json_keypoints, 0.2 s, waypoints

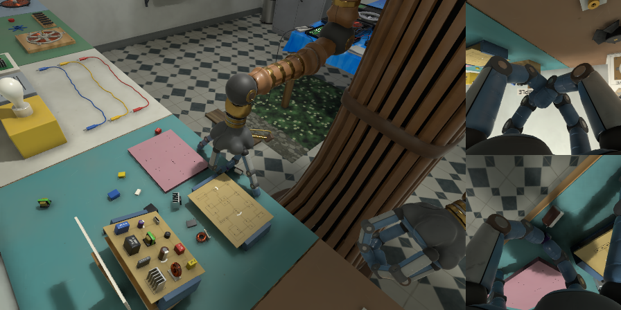R 433 -174 5, 12 2 -99, 97 19 13, 5, tips 0 -12 163, 134 0 168, 0 13 163, -131 0 169. L 393 275 134, 72 -26 -64, -18 82 -54, 0, tips 0 -2 136, 8 5 153, -2 -6 154, -6 7 154. Base. Camera 765 309 652, -42 -57 -70, -84 54 6
{"right": {"points": [417.9, -176.9, 124.5, 420.4, -176.8, 3.8, 445.2, -171.9, 7.0], "thumb": [0.0, -12.1, 163.2], "index": [133.5, 0.0, 167.8], "middle": [0.0, 13.0, 163.0], "ring": [-130.7, -0.1, 169.2]}, "left": {"points": [306.0, 306.1, 210.3, 391.2, 283.0, 128.4, 394.8, 266.6, 139.2], "thumb": [0.0, -2.4, 136.0], "index": [8.4, 5.4, 153.3], "middle": [-1.6, -5.5, 153.9], "ring": [-5.6, 7.1, 153.6]}, "base": [0.0, 0.0, 0.000]}

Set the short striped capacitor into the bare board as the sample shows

{"right": {"points": [417.9, -177.8, 130.0, 422.8, -176.9, 9.6, 442.2, -173.0, 12.1], "thumb": [0.0, -6.1, 158.9], "index": [127.8, 0.0, 171.7], "middle": [0.0, 4.7, 157.5], "ring": [-122.9, 0.0, 174.2]}, "left": {"points": [306.1, 305.9, 210.3, 391.3, 283.0, 128.3, 394.9, 266.6, 139.1], "thumb": [0.0, 8.5, 162.2], "index": [8.1, -1.6, 28.4], "middle": [0.8, -9.7, 26.6], "ring": [-10.9, -1.6, 24.9]}, "base": [0.0, -0.1, 0.000]}
